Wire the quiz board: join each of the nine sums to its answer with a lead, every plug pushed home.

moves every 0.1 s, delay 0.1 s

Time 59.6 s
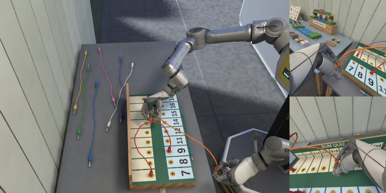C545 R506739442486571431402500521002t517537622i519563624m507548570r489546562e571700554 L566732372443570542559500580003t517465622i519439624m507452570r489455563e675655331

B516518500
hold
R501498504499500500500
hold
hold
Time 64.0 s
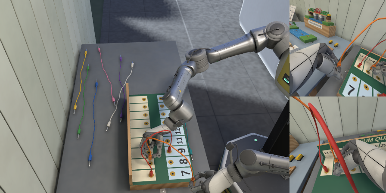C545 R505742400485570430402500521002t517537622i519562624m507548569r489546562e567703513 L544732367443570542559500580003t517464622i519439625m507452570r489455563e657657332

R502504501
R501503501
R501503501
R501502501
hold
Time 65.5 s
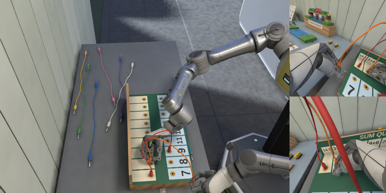C545 R506747400485569430402500520001t518537622i521561623m507549568r489547560e568706512 L544732367443570542559500580003t517464622i519439625m507452570r489455563e656657332

Rt502521491i502481489
R499500501t502521491
Rt502522491i504482490
Rt503522491
Rt503526488i505479487m500500501
Rt505537479i508469476r500499501
R500501501t505538478i508468475r500499500
R500503501t505539477i508468474
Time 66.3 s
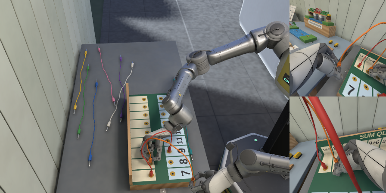C545 R506748400485569430402500520001t518538622i519561623m507549568r489546561e568706512 L544732368443570542559500580003t517464622i519439625m507452570r489455563e656657332

R499506501t505538477i508467474
R499508500t505538477m500500499
R499510500t505538477
R499513500t505538477r500501500
R499515499t505538478i508466473
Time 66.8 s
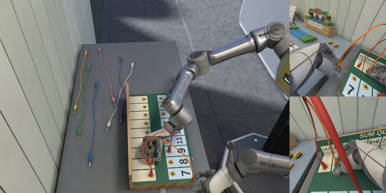C545 R506750400485569429402500520001t518538622i519561623m507549567r489546560e569707512 L544732368443570542559500580003t517464622i519439625m507452570r489455563e656657332

R499514499t505538478
R499514498t505538478
R499513498t505538478
R499513498501500500500t505537478
Rt505537479i508466474
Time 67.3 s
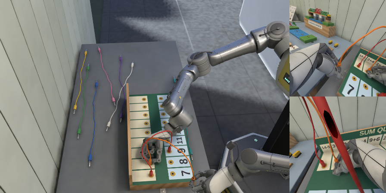C545 R506751400485569429402500520001t518538621i519562622m507549567r489547560e569708511 L545732368443570542559500580003t517464622i519439625m507452570r489455563e656657332

Rt505537479
R499511499t503529486i505472482 L500500500
R500506500t501510497i502489496 L505500500
R501501501t500499500i500500501 L512499501
R501500500i499501500 L521498503
R502499501t500499500i499502500 L529498506500499500500
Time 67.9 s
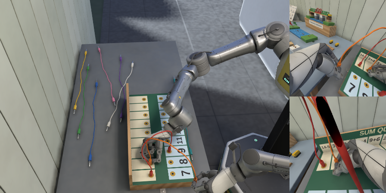C545 R506752400485570430402500520003t517536621i520562623m507549567r489547560e569707512 L549732368443571542559500581003t517464622i519439625m507452570r489455563e660657330

R503496506t500499500 L535500514500495500500
R504493514t500497500i500503500 L535502522500491500500t500494498i501506497r500500499e503506498
R503489522500498500500i500504500 L524506528500487500500t500493498i501507497m500500499r500499499
R501486528500496500500t499497500i499505500m500499505r500498504 L510508532500484500500t500492497i501508496m500500498r500499498
R498483533500493500500i499504501m500498508r500499505e496491535 L497510532500483500500t500491497
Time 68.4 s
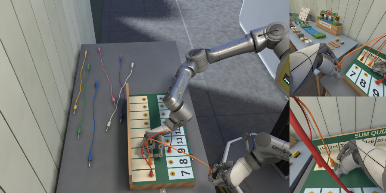C545 R507748408487570430402499518008t517533621i519568623m507548568r489547561e567706522 L563735378436570531543500590002t517464622i519440624m507452569r489454562e659661330

R497481534500490499500t500498501m500498508r500499506e497488537 L487510531500483499500t501489496i502509495
R496482529501489499500m499500507r500499506 L474509526499485499500t501489496
R496485522501490500500m499500505r500499505 L462507519499489500500t501489496
R497489515500493500500r500498504 L459505509500494500500t500491497i501508497m500499499
R498492511500495499500m500500502 L462503502500497500500t500490497i501508496
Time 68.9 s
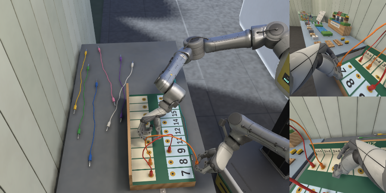C545 R505740422498571429400499502010t517532622i518570624m507546579r489544570e566699537 L548739389431571515521500598002t517464622i519440624m507452568r489454561e636669345

R500494507 L470500499t500489497i501509496
R500495504500498500500r500500501 L477499498t501489496
R501497502 L483499498t501489496
L488499499t501489496
L492499500t500491497i501508497
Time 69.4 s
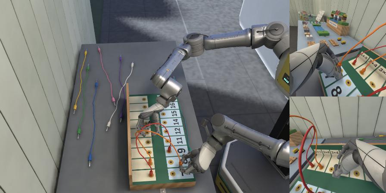C545 R505738424501571429400500498010t517532622i518570624m507547580r489543571e566697540 L535740388431571514520500598002t517464622i519440624m507451567r489454561e631671351

L496499500t500494498i501505498
L499499499t500495498i501504498m500501501
L500499500t500495498m500501502r500500501
Lt500495498
Lt500495498m499500502
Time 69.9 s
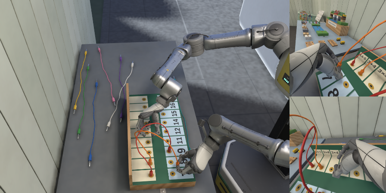C545 R505738424501571429400500498010t517532622i518570624m507547580r489544572e566697540 L533740388431571514520500598002t517464622i519439624m507452569r489454561e630672351

hold
hold
hold
hold
R502499499 L502500499
hold
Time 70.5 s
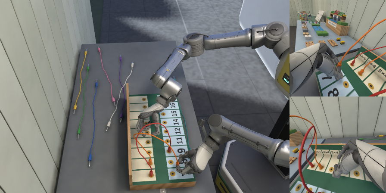C545 R505738424501571429400500498010t517532622i518570624m507547580r489544572e566697540 L534740388431571514520500598002t517464622i519439624m507452570r489454562e630672351

L501499499
hold
hold
L499501500500500503500t500494498r500501501
L497503499501500505500t500494498i501505498
L496504499501500506500t500494498m500500499r500500499
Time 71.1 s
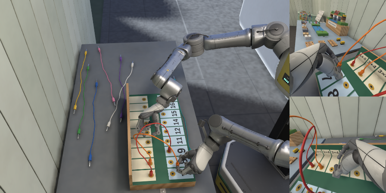C545 R505738424501571429400500498010t517532622i518570624m507547580r489544572e566697540 L533741388429569514520500598002t517464622i519439624m507452570r489454562e630673351

L495503498501500506500t500494498
L496504498501500506500
L496504498500500506500
L498503499500500504500
L500503500
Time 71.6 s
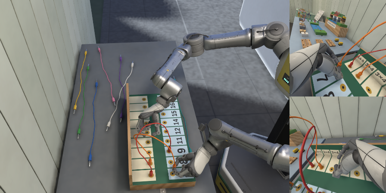C545 R505738424501571429400500498010t517532622i518570624m507547580r489544572e566697540 L530743387422561516520501598002t517464622i520439624m507452569r489454561e630677351

L501503500
L502504500
L502504500
L501503500
L501501500
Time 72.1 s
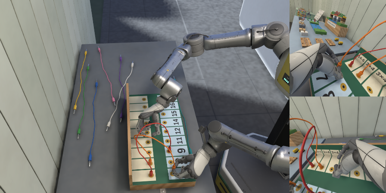C545 R505738424501571429400500498010t517532622i518570624m507547580r489544572e566697540 L530745387422561516520501598002t517464622i520439624m507452569r489454561e630679351

L501500500
hold
hold
hold
hold
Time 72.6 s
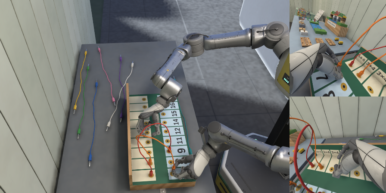C545 R505738424501571429400500498010t517532622i518570624m507547580r489544572e566697540 L530746387422561516520501598002t517464622i520439624m507452569r489454561e630679351

hold
hold
hold
hold
L501501500
L501503500t501491497i501508496
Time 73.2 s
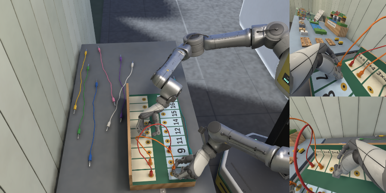C545 R505738424501571429400500498010t517532622i518570624m507547580r489544572e566697540 L529746387422561516520501598002t517464622i520439624m507452569r489454561e630679351

L501504499t500490497i501510495m500500499
L500503499t501490497
L501503501t501490497
L501503502t501487496i502511495
L501503501t501485494i502513493r500499499
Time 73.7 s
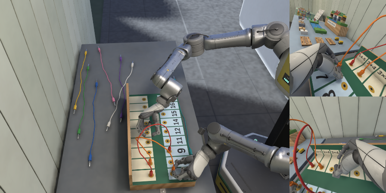C545 R505738424501571429400500498010t517532622i518570624m507547580r489544572e566697539 L529747387422561516520501598002t517464622i519440624m507452568r489454561e630681352

L501503499t501483493i503515492
Lt502481493i504517491
Lt502479491i504519489
Lt502478491m500499499
Lt502478491
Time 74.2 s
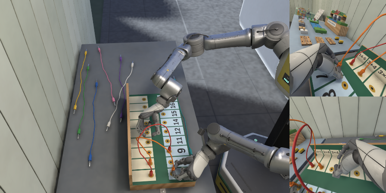C545 R505738424501571429400500498010t517532622i518570624m507547580r489544572e566697539 L529748387422561516520500598002t517464622i519440624m507451568r489453560e630681352

Lt501483494i503515492
L501500500t500494498i501505498m500501501
Lt500501500i499500500
L500499501499500496500i500499500
L500498502499500493500t500501500i500499500
L499496502499500492500t500501500i500499500
L499495502499499492500t500503500i500497500
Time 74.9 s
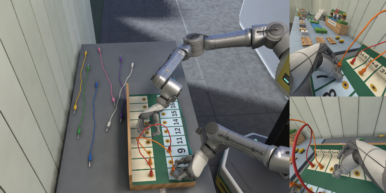C545 R505738424501571429400500498010t517532622i518570624m507547580r489544572e566697539 L529748387427567515520500598004t517465622i519438624m507452568r489453560e629679353

L500496501499499495500t499505500i499496499
Lt499503500
L501499500t500501500r500500501
Lt500498500i499497500m500501505r500502505
Li500501500m500501512r500504511
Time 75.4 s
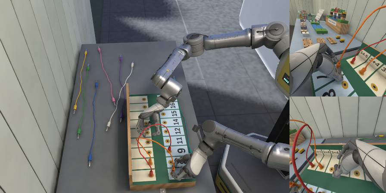C545 R505738424501571429400500498010t517532622i518570624m507547580r489544572e566697540 L529748388430570514519500598009t517469622i518433624m507453569r489454561e627677354

Lt501495500i501505500
Lt501495500i501505500
Lt501495500i501505500
Lt501495500i499500500
Lt501493497i501508496
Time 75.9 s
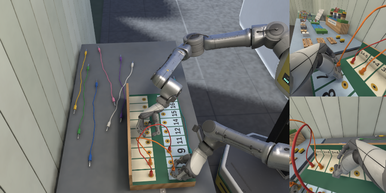C545 R505738424501571429400500498010t517532622i518570624m507547580r489544572e566697540 L529748388430570514519500598002t517463623i519436624m507453580r489457571e628677354

Lt502479490i504522486m500500497r500499498
Lt504467481i508533475r501500497
L501499500t505464479i508534473m500500496
L501501499t505463479m500500497r500500497
L501504499t505463479m500500497r500500497
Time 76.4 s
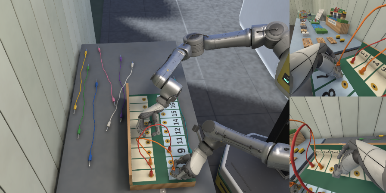C545 R505738424501571429400500498010t517532622i518570624m507547580r489544572e566697540 L529748388430570514519500598000t518462622i519438623m507453576r490457568e627678354

L501507499t505464479m500500497r500500497
L501509499t505464479m500500497r500499497
L501512499t505464479m500500497r500499497
L500513499t504464479i508535473m500500497r500499497
L500513499t504465479m500500497r500499497
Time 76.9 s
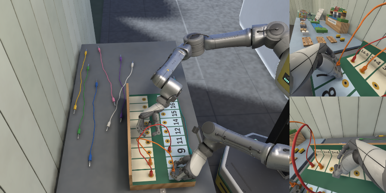C545 R505738424501571429400500498010t517532622i518570624m507547580r489544572e566697539 L529751388430570514519500598000t518461622i519437623m507453571r489456563e627680355

L501512499t504465479m500499497
L501512499t505464479r500499499
Lt505464480m500499499r500498499
Lt505465480i508535474m500499499
Lt505465480
R500499499 Lt503472486i505529482
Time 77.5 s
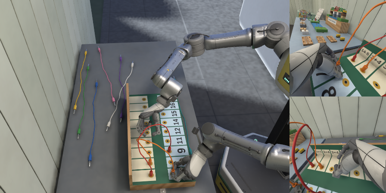C545 R505738424501571429400500498010t517532622i518570624m507547580r489544572e566698539 L529752388430570514519500598001t518461621i519436622m507451568r489453560e627681355

R501494499502499500500 L501506499t501490497i502511496
R502488500504499501500 L501501500t500501500i500500501m500501501
R503481500506500501500 L501500501i499499500
R505473500508500501500 L502500501t500501500i499498500
R507465501511499502500 L508498500
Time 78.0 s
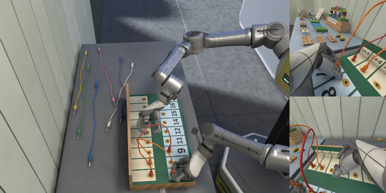C545 R506731424501576435400499497010t517532622i518570624m507547580r489544572e564691538 L529752388430571514519500598003t518462621i519435623m507452568r489453560e627680355

R508460501513499502500 L515496498t500503500i500497500e505493493
R508457500514499502500 L524495496i500497500e509492489
R507456500514498502500 L531495494500500499500t499504500m500500504r500502504
R506457500514498502500 L539493492499501498500t499503501i499498501m500500506r500501505
R507458501515499503500 L545490490498502498500t499503501m500501508r500501506
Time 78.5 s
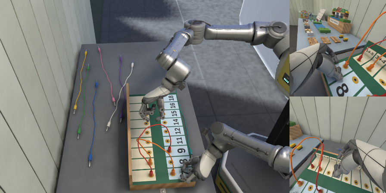C545 R509709425499590456400496494010t517532622i518570624m507547580r489544572e562671532 L543749385431571514520500598008t517466621i519431623m507453572r489455563e634675347

R509459501515499503500 L545485487496503495500m500500507r500501506
R510461502515499502500 L541481485493505491500m500500505r500501505
R513465504514499502500 L529479486490507488500t500501500r500502504
R517470506514499502500 L519480487489507487500m500500502
R521478509515499502500 L513480487489507487500
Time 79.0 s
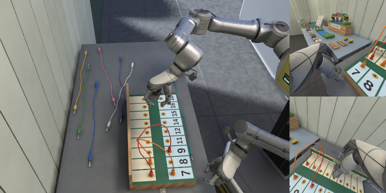C545 R515690428496598482401494491010t517532622i518570624m507547580r489544572e564654524 L561741377444583509530510595011t517468622i518430624m507453579r489457571e645662339

R526486511515499502500 L512480487489507486500r500500501
R530496512514499503500 L512480487489507486500
R531505513514498503500 L512481487490508487500
R526515512515499502500 L513482487490508487500
R520523508515499501500 L513483487489507487500
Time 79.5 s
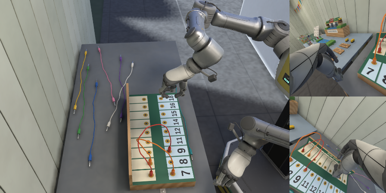C545 R529690435491599509401492487010t517532622i518570624m507547580r489544572e566645521 L569731369467594497547519586011t517469622i518430624m507453580r489457571e651648337

R515530505515499501500 L512483486489507487500
R512535503514499502500 L512483486489508488500
R510538502514499502500e498517478 L513483487489508488500
R508540502514499502500 L513483488489507487500
R506541501514499502500 L513483488489507487500
